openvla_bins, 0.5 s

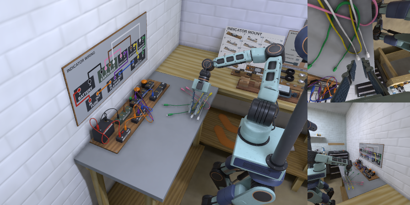R 234 48 1470, -30 95 8, 87 31 -38, 23. Base. Camera 1009, 0 -77 -63

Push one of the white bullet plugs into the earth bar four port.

129 138 135 128 128 128 42 128 128 128
